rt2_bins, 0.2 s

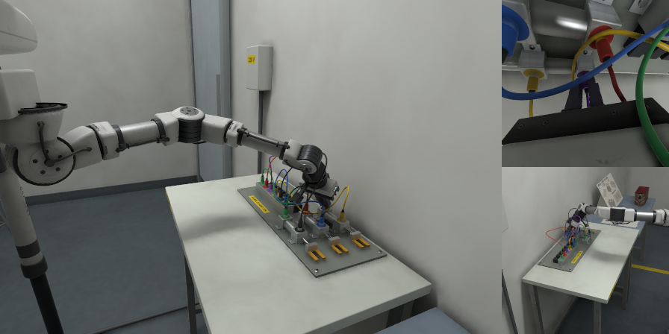R 988 -15 918, 52 25 -82, -42 91 0, 12. Base. Camera 431 -699 1335, 37 87 -33, 92 -38 1

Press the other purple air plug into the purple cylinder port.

0 128 128 128 128 128 128 189 128 128 128
